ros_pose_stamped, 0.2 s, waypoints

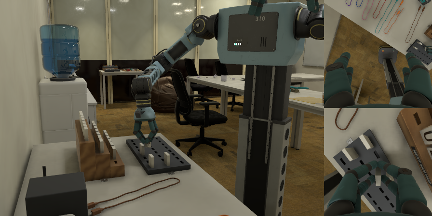R 399 -294 104, 5 15 -99, 45 -89 -11, 0, tips 19 -7 130, 19 6 130, -19 12 131, -19 -12 131. L 503 233 562, 0 0 -100, 0 -100 0, 112, tips 19 66 131, 19 -66 131, -19 -66 131, -19 66 131. Base. Camera 1219 461 468, -76 -62 -20, -64 77 1
right_pose: {position: {x: 0.3987, y: -0.2943, z: 0.1043}, orientation: {x: -0.970, y: -0.229, z: -0.043, w: 0.067}}
right_gripper: {position: 0.0000}
right_thumb: {thumb_x: 0.0189, thumb_y: -0.0071, thumb_z: 0.1301}
right_index: {index_x: 0.0186, index_y: 0.0063, index_z: 0.1298}
right_middle: {middle_x: -0.0186, middle_y: 0.0125, middle_z: 0.1312}
right_ring: {ring_x: -0.0186, ring_y: -0.0119, ring_z: 0.1315}
left_pose: {position: {x: 0.5027, y: 0.2327, z: 0.5618}, orientation: {x: 1.000, y: 0.000, z: -0.001, w: 0.000}}
left_gripper: {position: 0.1117}
left_thumb: {thumb_x: 0.0186, thumb_y: 0.0661, thumb_z: 0.1310}
left_index: {index_x: 0.0186, index_y: -0.0661, index_z: 0.1310}
left_middle: {middle_x: -0.0186, middle_y: -0.0661, middle_z: 0.1310}
left_ring: {ring_x: -0.0186, ring_y: 0.0661, ring_z: 0.1310}
base: {forward: 0.0000, left: 0.0000, turn_left: 0.000}

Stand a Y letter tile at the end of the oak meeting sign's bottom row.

right_pose: {position: {x: 0.3915, y: -0.2832, z: 0.1095}, orientation: {x: -0.948, y: -0.266, z: -0.133, w: 0.116}}
right_thumb: {thumb_x: 0.0189, thumb_y: -0.0055, thumb_z: 0.1294}
right_index: {index_x: 0.0186, index_y: 0.0033, index_z: 0.1288}
right_middle: {middle_x: -0.0186, middle_y: 0.0067, middle_z: 0.1291}
right_ring: {ring_x: -0.0186, ring_y: -0.0061, ring_z: 0.1293}
left_pose: {position: {x: 0.5030, y: 0.2329, z: 0.5617}, orientation: {x: 1.000, y: 0.000, z: -0.002, w: 0.000}}
base: {forward: 0.0001, left: 0.0000, turn_left: 0.000}
